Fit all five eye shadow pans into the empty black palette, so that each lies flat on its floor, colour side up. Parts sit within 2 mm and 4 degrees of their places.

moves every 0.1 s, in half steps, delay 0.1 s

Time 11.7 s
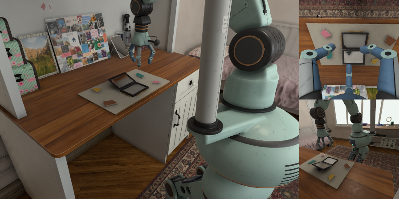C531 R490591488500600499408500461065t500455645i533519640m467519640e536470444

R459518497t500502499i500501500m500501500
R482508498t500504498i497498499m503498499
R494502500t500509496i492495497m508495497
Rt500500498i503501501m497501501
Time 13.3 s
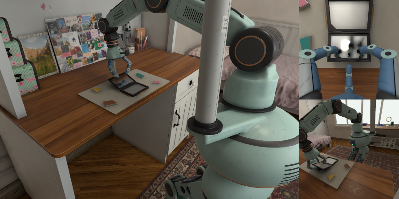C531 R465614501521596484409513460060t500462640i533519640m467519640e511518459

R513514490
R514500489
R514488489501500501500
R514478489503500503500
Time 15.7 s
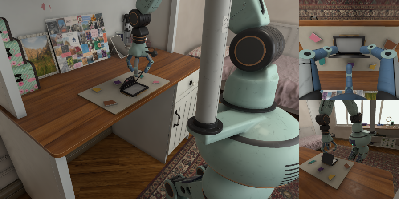C531 R490600482500600500408500461059t500462640i533519640m468518639e533472444

R487498510500510500500t500504496i496498494m504498494
R471496519500522500500t500505494
R448498532500536500500i496498494m504498495
R431500543500548500500t500502497i497499497m502499498
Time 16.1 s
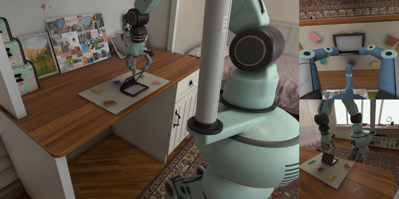C531 R486600485500600500404500472051t500466635i529517634m471516634e530476446

R421504550500556500500i498499499
R419510551500560500500t500502499
R425530549501556501500t500501501i498498499m502499499
R434552543501548501500t500504501i493496497m507496497
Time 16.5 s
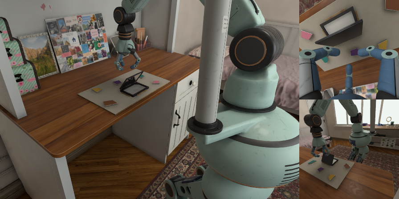C531 R472600494500600499400501508047t500468633i527516633m473516633e523485450

R458572529501530501500t500500501i499499500m501499500
R481584512501514501500t500500499i502501501m499501501
R496570504
R500548500
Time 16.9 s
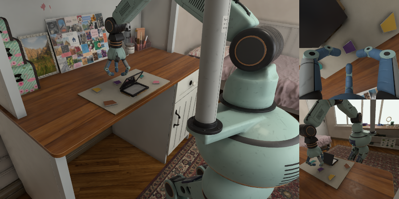C531 R462615501501600499405501532042t500469634i524514632m475514632e515502456

R501524499
Rm499500500
hold
hold
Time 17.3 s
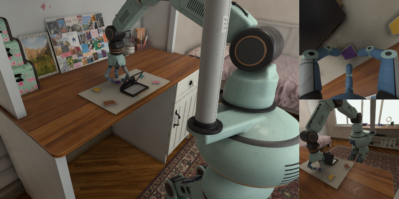C531 R462621501500600500405500532045t500469633i526515632m474515633e514505457

R499508501
R500518503
R501522501
R500518500
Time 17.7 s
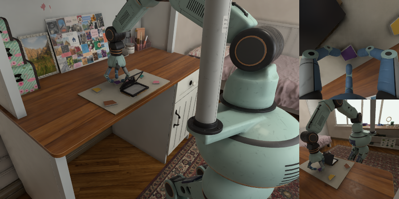C531 R462623501500600500405500532045t500469633i526515632m473515633e514507457

R500510500
hold
hold
hold
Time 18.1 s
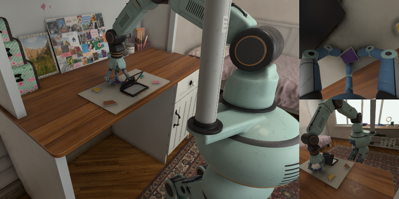C531 R462625501500600500405500532045t500469633i526515632m473515633e513508457

Rt500503500i496498500m504498500
hold
Rt500505500i496498500m504498500
Rt500506500i496498500m504498500
Ri496498500m504498500
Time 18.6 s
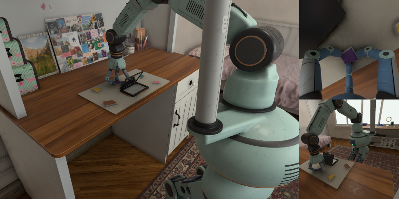C531 R462625501500600500405500532037t500473633i522513632m477513633e513508457

Rt500499499i496497500m500499500
Rt500501498i498499499m502498498
Rt500503497i496498497m506496496
Rt500503498i498499498m505497497
hold
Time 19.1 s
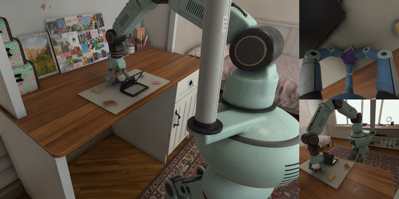C531 R462625501500600500405500532034t500474633i520512632m477513633e513508457

R497492497t500503499
R492478491
R478472471
R461482441
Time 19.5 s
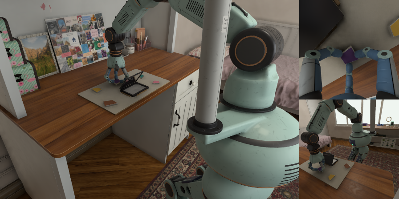C531 R460622499500600500405500532034t500474633i520512632m478513633e513506455

R459494415
R473498402
R493498402
R510500414499500501500
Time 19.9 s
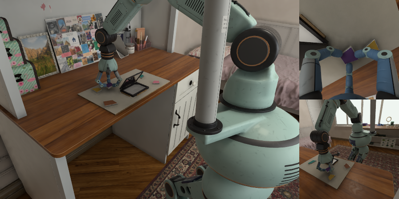C531 R454621479500600501405500532034t500474633i520512632m478513633e509500446

R517508434
R515516458m505495497
R509520478
R503518492t500504498
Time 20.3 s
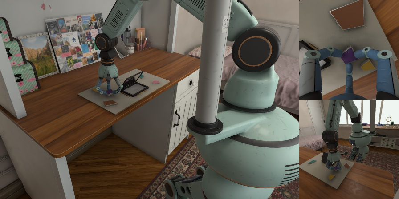C531 R456623469499600500405499532034t500473633i520511632m478513633e508496443

R501512499
hold
hold
hold
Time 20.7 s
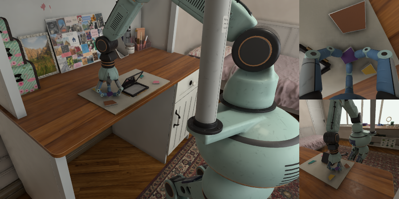C531 R456625468500600500405500532034t500473633i520512632m478513633e508497443

Rt500502499m502497499
Rt500501500i499500500m501500500
Rt500498500i502501500m498501500
Rt500495500i504502500m496502500
Rt500494500i506504500m495503500
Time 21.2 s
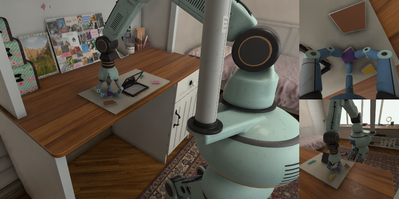C531 R457625468500600500405500532038t500471633i521512632m476514633e508497443

Rt500497500i505503501m496502500
Ri504502501
hold
R501490499
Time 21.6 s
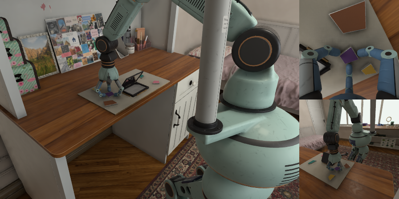C531 R457625468500600500405500532047t500468633i527515633m473516633e508497443

R502474496
R515458483500494500500
R535450461500484500500
R556456439500478500500
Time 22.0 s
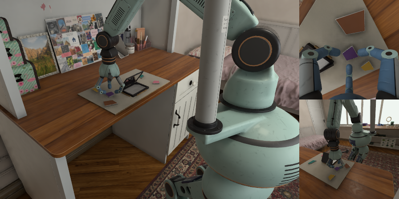C531 R460618464499600500404499527047t500468633i527515633m472516633e512489440

R571472430500472500500
R584488437499466499500
R590496453500462497500
R595498482500460497500
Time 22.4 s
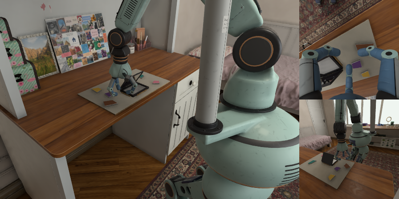C531 R475614452499600500400499507047t500468633i527515633m472516633e517479435

R594500518499460499500
R589500551499460499500
R577500570500464497500
R564502574501470499500
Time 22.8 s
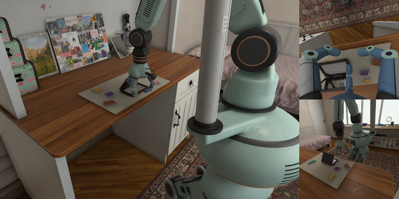C531 R496614459500600500403500474047t500468633i527515633m472516633e529473440

R550508568501478499500
R532512552501484499500
R510516534
R494506522500496500500
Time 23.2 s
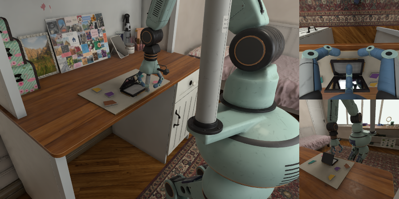C531 R504616471500600500407500462047t500468633i527515633m472516633e532475447

R481486518
R474472522
R465468527501500499500
R457472533
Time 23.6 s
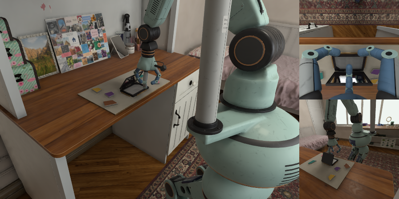C531 R499611475500600500408500462047t500468633i527515633m473516633e532474446

R452480534
R451492535
R451500535
R449506537499500499500
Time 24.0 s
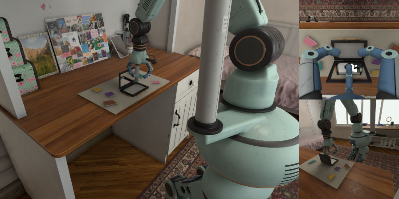C531 R488609483500600500408500462047t500468633i527515633m472516633e529478448

R452512537495500494500
R454516535490500487500
R457518533485500478500
R465518524484500477500
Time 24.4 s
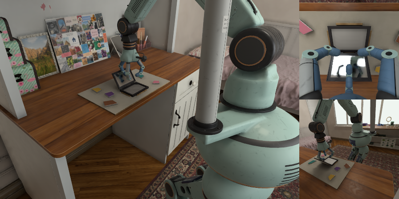C531 R479611491510599492408506461047t500468633i527515633m472516633e521491453

R475520518486500480500
R484518512492500488500
R491518508496500496500
R496510504499502499500
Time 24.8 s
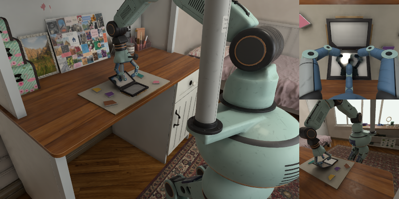C531 R475615493520597485409512460047t500468633i527515633m472516633e515504457

R499502501
R500492500500500500500
R501484499
R501484499
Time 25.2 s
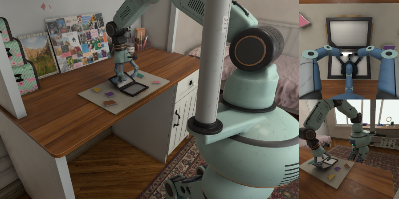C531 R475614493520597484409513461047t500468633i527515633m472516633e515503457

hold
hold
hold
R492502488504508502500t500501500i498499499m502499499
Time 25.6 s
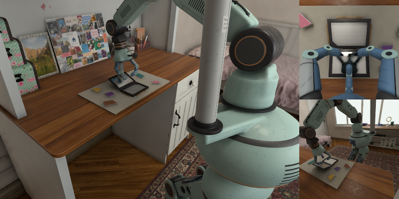C531 R475613493520597484409513461047t500468633i527515633m472516633e516502457

R481504474508520503500t500503499i495497498m505497498
R469506455514534506500t500501499i498499499m501499499
R461510441517546509500i501501501m499500501
R454512434518552510500t500499500m498501501
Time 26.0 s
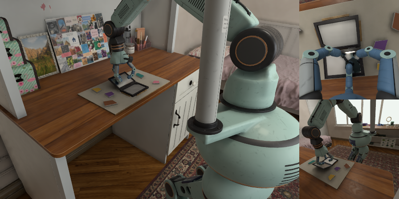C531 R469615485514599490402512484043t500470632i525514632m475515632e514498451

R450512429518556513500
R452512432514554515500
R458514438511548514500
R471520458508532509500
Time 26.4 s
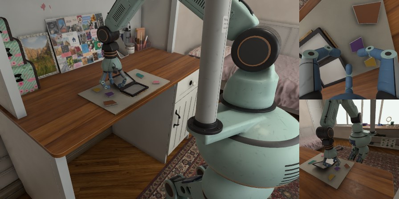C531 R458618471502600498403503524045t500469632i526515633m473515632e510494443

R486524480504516504500
R497518494500506503500
hold
hold
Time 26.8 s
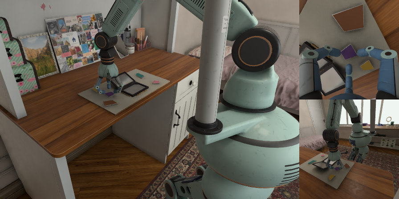C531 R456621468500600500405500531045t500469632i526515633m473515632e509495442

hold
R500508500
R500518500
R500520500
R500518500
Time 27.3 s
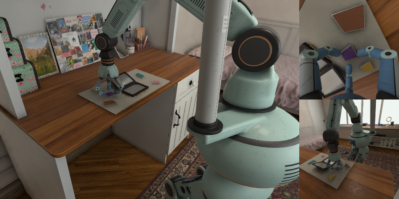C531 R457623468500600500405500531045t500469632i526515633m473515632e508496443

hold
R501504501
hold
R500500500
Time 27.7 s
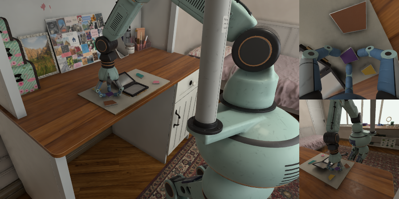C531 R457625468500600500405500531045t500469632i526515633m473515632e508498443

Rt500503500i496497500m504498500
hold
Rt500505500i496497500m504498500
Rt500505500i495498500m504498500
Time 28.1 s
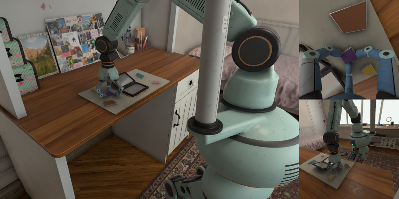C531 R457625468500600500405500531037t500473632i523513633m477513632e508498443

Ri495498500m504498500
Rt500499500i495498500m500499500
Rt500501499i498498498m503498498
Rt500503498i496497497m506496497
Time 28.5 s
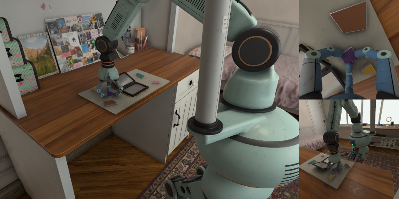C531 R456625468500600500405500531034t500473633i519511633m477513633e508498443

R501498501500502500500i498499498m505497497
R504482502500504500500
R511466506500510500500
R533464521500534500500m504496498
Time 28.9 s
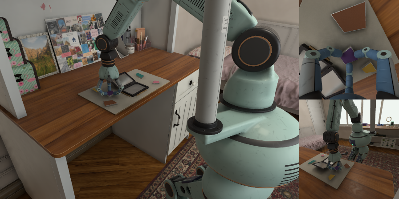C531 R458622469500600500406500535034t500473633i519511632m478514633e509495443

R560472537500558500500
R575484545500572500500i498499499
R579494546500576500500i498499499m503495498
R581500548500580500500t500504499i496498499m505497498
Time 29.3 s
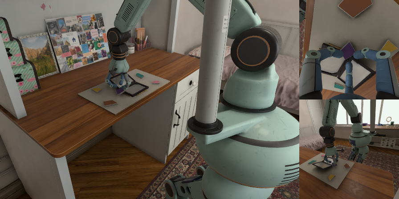C531 R473618478500600500434500575027t500476631i517510631m481510631e518488447

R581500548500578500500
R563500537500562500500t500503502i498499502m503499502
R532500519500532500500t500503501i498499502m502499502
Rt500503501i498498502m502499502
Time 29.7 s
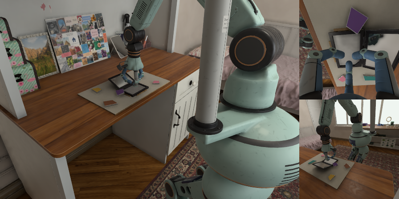C531 R485618485499600500472500596019t500480632i514508632m485508632e525485452

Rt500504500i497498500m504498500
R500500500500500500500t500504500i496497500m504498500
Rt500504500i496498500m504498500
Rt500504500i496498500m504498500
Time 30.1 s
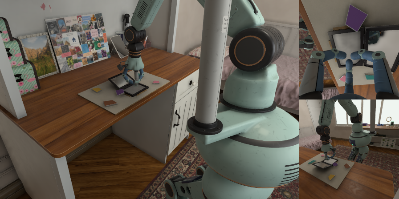C531 R485618485499600500473500596011t500485632i511506632m489507632e525485452

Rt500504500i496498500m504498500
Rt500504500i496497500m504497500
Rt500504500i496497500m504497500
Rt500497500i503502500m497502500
